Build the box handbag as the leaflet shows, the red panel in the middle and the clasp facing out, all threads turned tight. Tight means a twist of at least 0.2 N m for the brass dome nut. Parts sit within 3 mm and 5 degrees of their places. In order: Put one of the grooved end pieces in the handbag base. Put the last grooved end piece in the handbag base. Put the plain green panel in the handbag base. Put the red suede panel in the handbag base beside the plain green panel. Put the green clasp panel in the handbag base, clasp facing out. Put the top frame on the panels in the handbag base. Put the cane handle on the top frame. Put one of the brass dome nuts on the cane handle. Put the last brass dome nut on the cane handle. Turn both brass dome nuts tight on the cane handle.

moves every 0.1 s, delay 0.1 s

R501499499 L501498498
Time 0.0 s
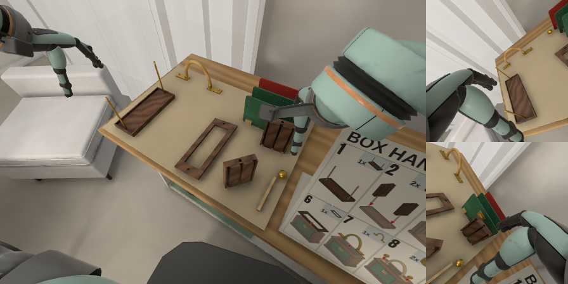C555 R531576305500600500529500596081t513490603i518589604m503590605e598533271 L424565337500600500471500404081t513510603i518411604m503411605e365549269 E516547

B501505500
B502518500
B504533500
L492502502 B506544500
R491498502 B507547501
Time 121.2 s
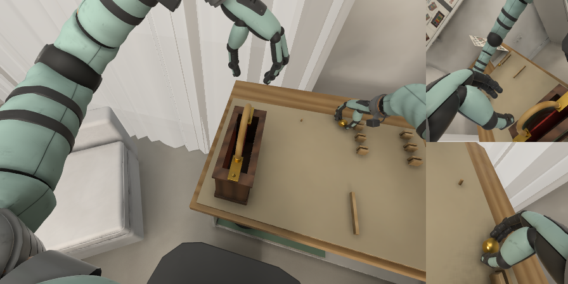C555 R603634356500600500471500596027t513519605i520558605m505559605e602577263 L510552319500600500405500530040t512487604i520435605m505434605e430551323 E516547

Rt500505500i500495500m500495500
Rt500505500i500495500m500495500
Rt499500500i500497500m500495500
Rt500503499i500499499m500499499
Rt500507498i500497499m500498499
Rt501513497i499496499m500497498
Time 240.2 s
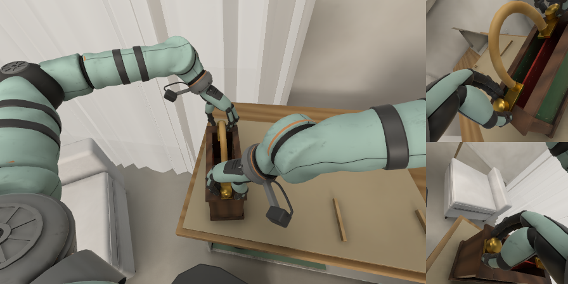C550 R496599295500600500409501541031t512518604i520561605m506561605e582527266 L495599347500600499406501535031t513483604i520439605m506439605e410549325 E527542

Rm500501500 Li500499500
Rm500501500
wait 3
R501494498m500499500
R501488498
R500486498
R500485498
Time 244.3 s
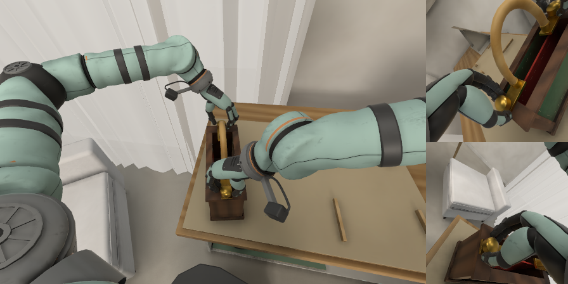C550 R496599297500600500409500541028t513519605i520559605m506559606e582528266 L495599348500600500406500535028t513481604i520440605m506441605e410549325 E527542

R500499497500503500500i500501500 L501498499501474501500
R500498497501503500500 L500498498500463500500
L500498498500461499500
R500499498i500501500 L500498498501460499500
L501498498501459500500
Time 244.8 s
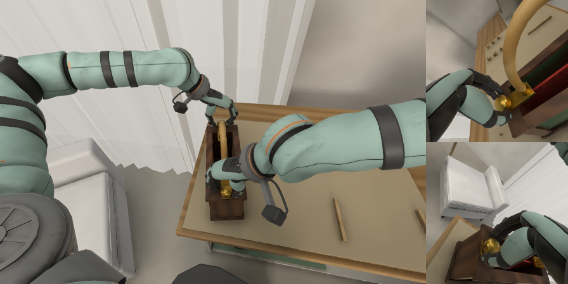C549 R496599297500600501410499544030t513518605i520560605m506560606e582527266 L495600348499600500402499479029t513481604i520439605m506439605e405544322 E527542

L502498499500469499500
L502497500501486499500
L500498499501496500500
hold
Rt500506500i500496500m500494500 Lt500496500i500504500m500504500
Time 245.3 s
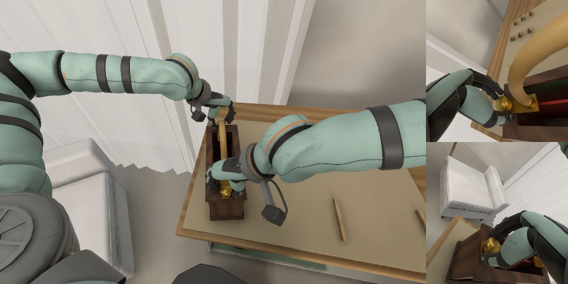C550 R496599297500600501410499544030t513518605i520561605m506560606e581527266 L495599348500600501416501445030t513481604i520439605m506439605e404541321 E527542

L501498498
Rt500506499i500496500m500494499 Li500504500m500504500
Rt500500499i500496500m500494499 Lt500502500i500504500m500504500
Ri500496500m500499499 Li500504500m500504500
Ri500496500m500499500 Li500504500m500504500
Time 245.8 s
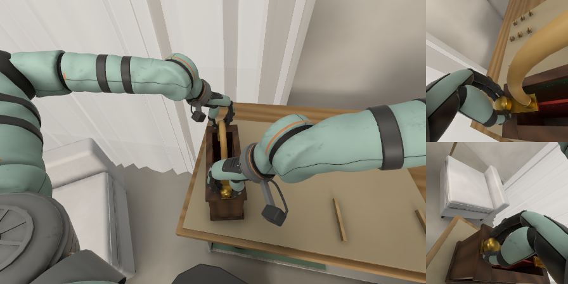C550 R496599297500600501410499544022t513521605i520555605m506555606e581527266 L496599348500600501416501446023t512480604i520445605m506445605e405541321 E527542

Ri500495500 Li500504500m500504500
Rt500505499i500498499m499497499 Li500499500m500502500
Rt501515497i499494498m499492497 Lt501491499i499504499m500503499
Rt502519495i498492497m499490496 Lt502481495i499509497m499507496
Lt502481495m499508496
Rt501518495i498491497m500490496 Li499510497m499509496
Lm500508497
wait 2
L500499498499508500500
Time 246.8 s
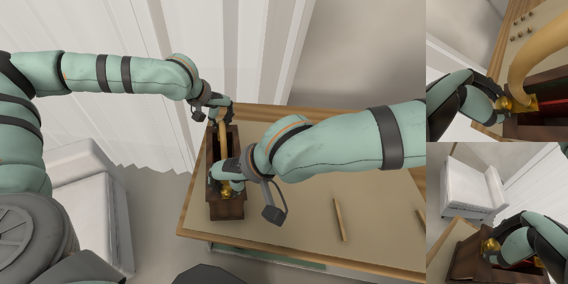C550 R496599296500600501410499544018t513523604i520553605m505554605e581527266 L496599348500600501416501446017t513478604i521448605m505448605e405541321 E527542

L501499498499516501500
Rt502519494m499489496 L501498497500518501500t502481494i498511496m500509496
Ri499491497 L501498497500518500500t501478493i498513496m500510496
Rt502522492i499489496m500488495 L501499496500519500500t500476491i497514494m499511495
Rt502525491i498488496 L501499495500519500500i497515495m499510496
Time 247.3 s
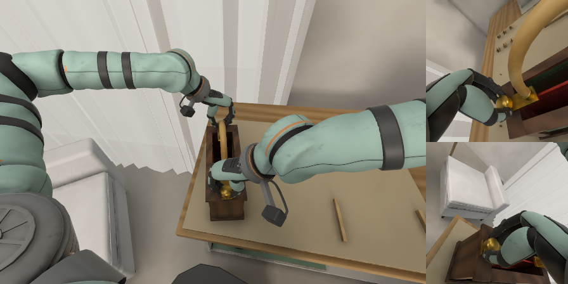C550 R496599296500600501410499544017t513523604i521553605m505552605e581527266 L496599348500600500403500475017t516477604i520447606m505450604e405542321 E527542

Rt502525490m500488495 L501499495500519500500t498476491
R500498498500500500500t501522492i497489496m499490495 L501498496500517500500t497477491i499516494
Rt500518494i498491497m500492496 L501499495500511500500
Rt500520493i498490497m500491496 Lt494478492
Rt501523491i498489496m500490495
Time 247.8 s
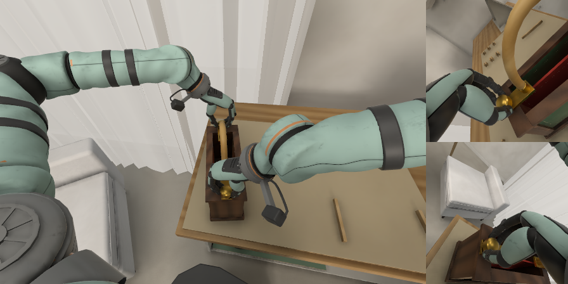C550 R496599296500600500410500544017t514523604i520553605m505552605e581527266 L496599348500600501400500498015t518476604i521447605m503451604e406545322 E527542

Rt501526490i498488496m500488495
L500498496499502501500t493478492
L500498496499509501500e505500503
Ri497487495 L501498495500514500500t492478491
L501498495500511500500
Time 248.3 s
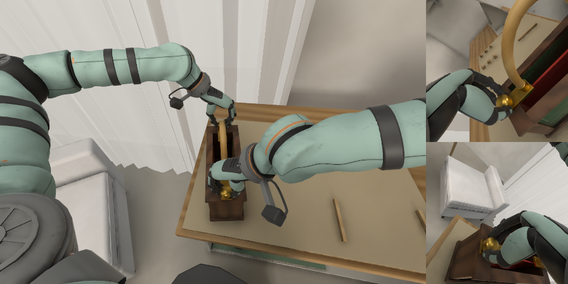C550 R495599296500600500410500544017t514523604i521553605m506552605e581527266 L496599348500600501400500508015t517476604i522446606m503451605e407545322 E527542

hold
Lt491478492
hold
L499499496500502500500
L499499496500509500500
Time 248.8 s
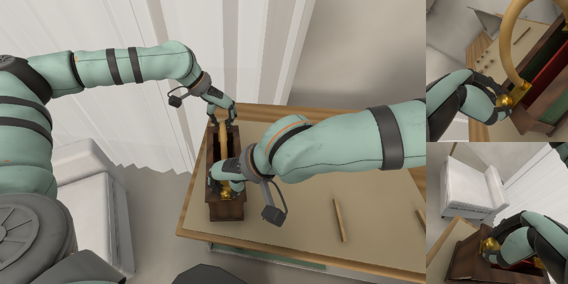C550 R495599296500600500410500544017t514523604i521553605m506552605e581527266 L496599348501600501401501512015t517476604i522446606m503450605e407545323 E527542

L500499496499515501500t490478491i496517494m502509495
L500499496499511501500
Lt493476490i496519493m501510495
Lt511480493i497515495m500508497
hold
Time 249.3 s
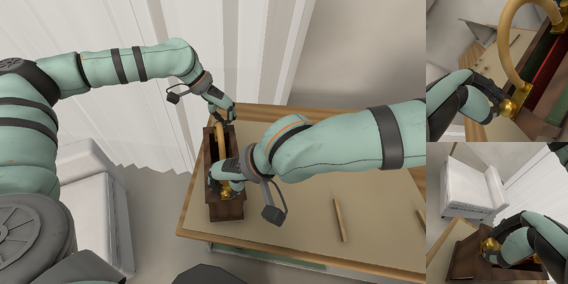C550 R495599297500600501410500544017t513523604i521553605m506553606e581527266 L496599348500600500403500526000t504461599i519459602m505455603e409547324 E527542

Rt501522492i497489496m499489495 Li499505499m499509497
Rt502525490i497487495m499487494 Lt508490496i499505499m499511495
Rt501522492i497489496m499489495 Lt506490496m499512494
Rt502523491i497488495m499488494 Li498506498m499513494
Rt501513496i498493498m499493497 Lt505492497i499505498m498511495
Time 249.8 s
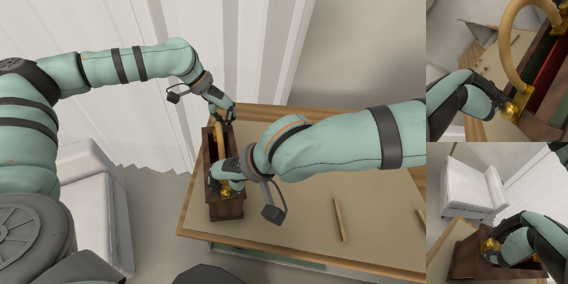C549 R495599297500600501410499544017t512523604i521553605m506553606e581527266 L496599348500600500403500526000t510459599i519461603m506454605e409547324 E527542

Rt500501500i500499500m500499500 Lt504501501i500497500m499504497
Rt500499500i500501500m500501500 Lt503512504i502488502m500495499
Rt500498500i500501500m501501500 Lt503517505i502486502m500491500
Rt500498500i500502500m501502500 Lt503520505i501488502
Rt500497500i500501500m500502500 Lt503522506
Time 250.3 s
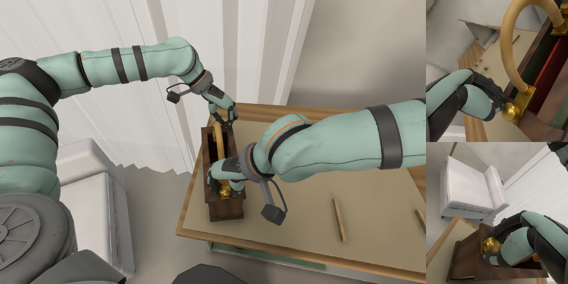C549 R495599297500600501410499544022t512522604i521556606m506556606e581527266 L496599348500600500403500526000t511462600i520450605m505448605e409547324 E527542

Rt500495500i499505499m500507499 Lt503523505m500498500
Ri499504499m499506499 Lt504523504i500499500
Ri498503499m499505499 Lt504523503
Rt501499500i498499499m499501499 Lt504521503
Ri498495499m500499500 Lt503519502
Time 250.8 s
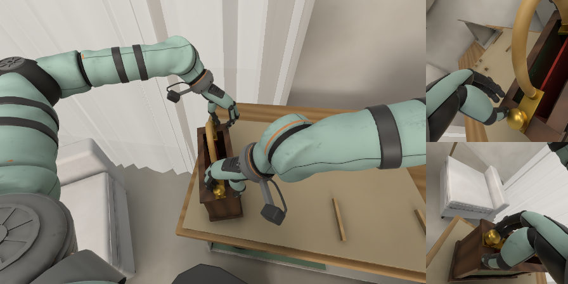C549 R495599297499600501410499544037t512517604i521568605m505564605e581527266 L496599348500600500403500526019t513477604i520446605m505445605e409547325 E527542

Ri498493499m500498500
Ri498491499m500497500 L498498498t504514501
Ri498489499m500497500 L497493498t504513501
Ri499492499 L498487499t503506500
Ri501499500 L500484498t502501500
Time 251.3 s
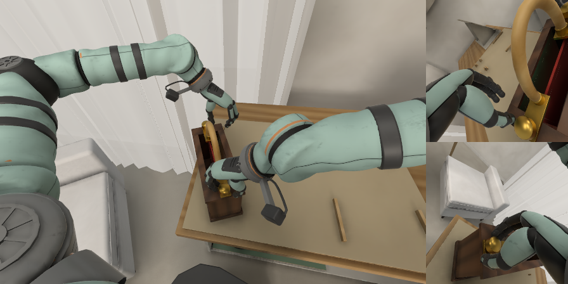C550 R495599297500600500410500544032t513516604i518560604m505561605e581527266 L496597348500600500403500526031t515489606i520446605m505445605e409546324 E527542

Ri501502501m500501500 L501484498t498490499
Ri501503501 L501486498t497487499
Ri501502501 L501489499
L500494499t499494499
R500499498
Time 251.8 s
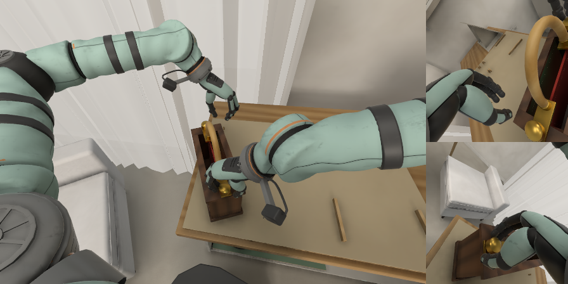C549 R496599297500600501410500544033t513517604i520562605m505562605e581527266 L496591348500600500403500526021t513478605i520446605m505445605e409544324 E527542

hold
hold
hold
L494498499500497500500t500503500i500496500m500497500
L486498499500493500500t500508500i500491500m500491500
L481498499500490500500m500492500
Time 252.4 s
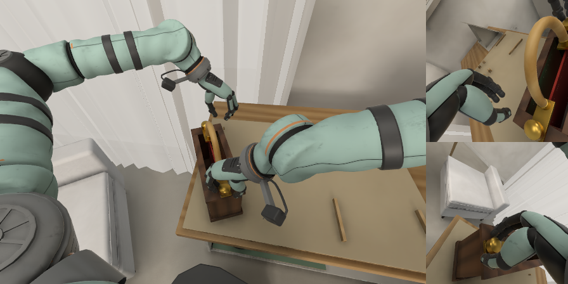C550 R495599296500600500410500544033t513517604i520562605m505562605e581527266 L494591348500600500403500524020t513477604i520445605m505444605e408543323 E527542

L479498499500488500500
L482499499500490500500
L487499499500493501500
L494498499
L499498499500499500500
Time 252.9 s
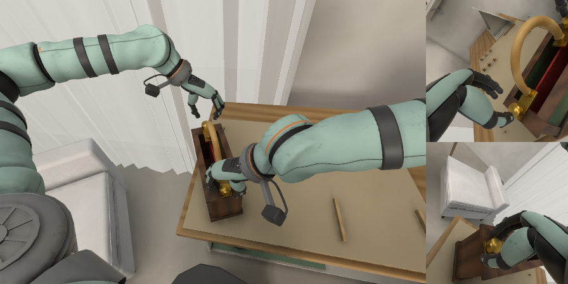C549 R496599297500600501410500544033t513517604i520562605m505562605e582527266 L485591348500600500400500506035t513484604i520437605m505436605e398540317 E527542

hold
hold
R500499498500497500500 L500507499
R500499499500494500500 L500516499
R500499500500493500500e501504501 L500519499
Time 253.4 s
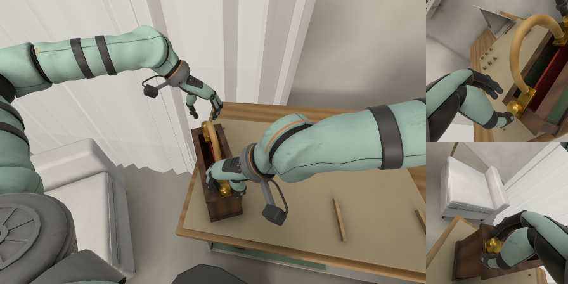C549 R496600296500600500409500542033t513517604i520562605m505562605e582527266 L484592349500600500400500505035t513484604i520437605m505436605e398541317 E527542

R501499499500492500500 L501516499
R500499498500492500500 L501509498
R500499498500493500500
R500498499500493500500
R500499499500492500500 L500498499
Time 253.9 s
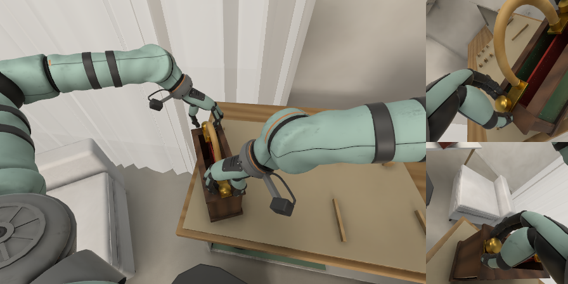C549 R496600297500600500404500529033t513517604i520562605m505562605e583531267 L484600349500600500400500505035t513484604i520437605m505436605e399544317 E527542

R500498499500492500500
R500498499500492500500
R500499499500492500500
R500499499500493500500
R500498499501493500500
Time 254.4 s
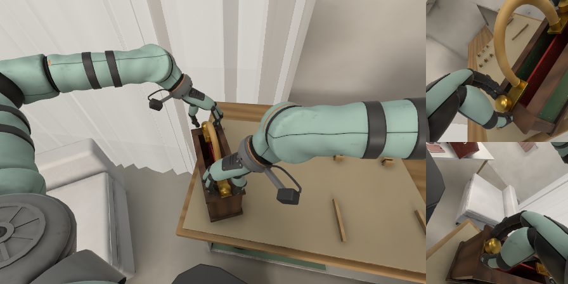C549 R495600297500600500401500513033t513517604i520562605m505562605e583537268 L484600349500600500400500505035t513484604i520437605m505436605e398544317 E527542

R501499498501492500500
R500499499500492500500
R500499499500493500500
R500499499500493500500
R500498499500493500500
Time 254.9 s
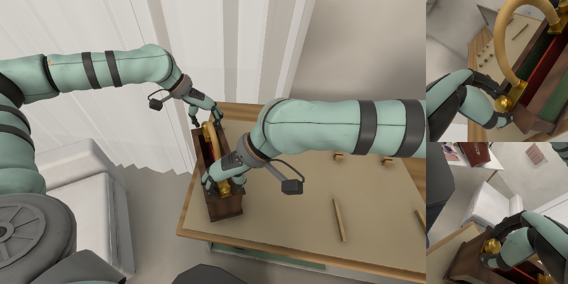C549 R495600297500600500400500499033t513517604i520562605m505562605e583542269 L484600349500600500400500505035t513484604i520437605m505436605e398544317 E527542

R500499499500492500500
R501499499500492500500
R501498499500493500500
R500499499500493500500
R500499499500492500500
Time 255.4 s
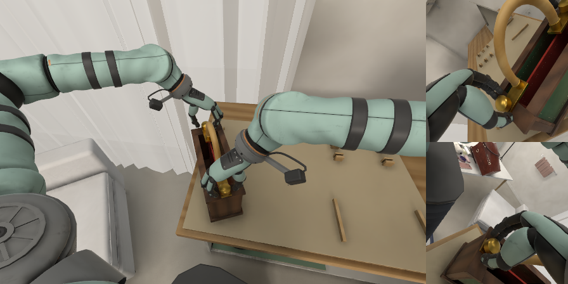C549 R495600298500600500401500484033t513517604i520562605m505562605e582545270 L484600349500600500400500505035t513484604i520437605m505436605e398543317 E527542

R500498499500492500500
R500498499500493500500
R500499499500493500500
R500499499501492500500
R500499499501492500500
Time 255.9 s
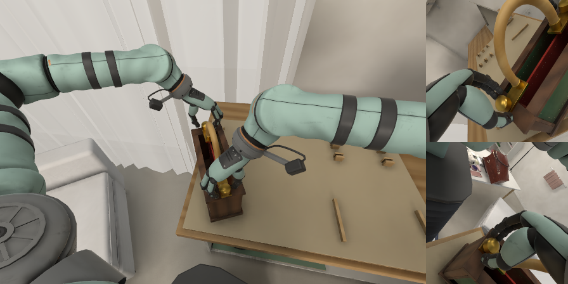C549 R495600298500600500405500470033t513517604i520562605m505562605e579548271 L484600349500600500400500505035t513484604i520437605m505436605e399543317 E527542

R500499499500493500500e494500503
R501498499500493500500
R500498499500493500500
R500498499500494500500
hold
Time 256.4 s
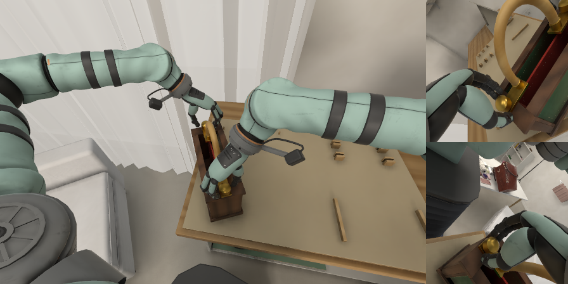C550 R495599298500600500411500455033t513517604i520562605m505562605e576549273 L484599348500600500400500505035t513484604i520437605m505436605e398543317 E527542

R501499498500499500500
hold
Rt500501500i500499500 Lt500499500i500501500m500502500
Rt500505500i500497500m500498500 Lt500496500i500502500
Rt500502500i500498500 Lt500498500
Rt500503500i500498500 Li500501500
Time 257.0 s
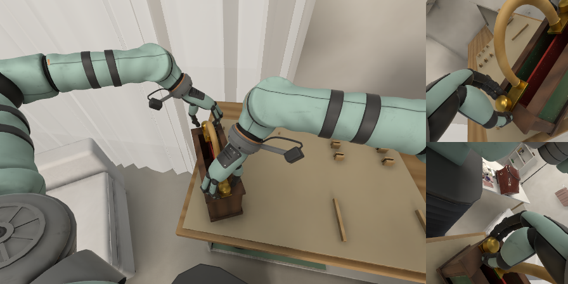C550 R495599298500600500411500454028t513520604i520560605m505560605e576549273 L484599348500600500400500505031t513482604i520438605m505438605e398543317 E527542

Rt500507499i499496499m500496499 Lt500494499i500503500m500504499
Rt500499500i499500500m500499500 Lt499500500i500500501m500501500
Ri500501500 Lt500495500i500502500m500502500
Rm500501501 Lt501491498i500505499m500504499
Lt501487497i499507498m500506498
Lt500503501i500499501m500499501
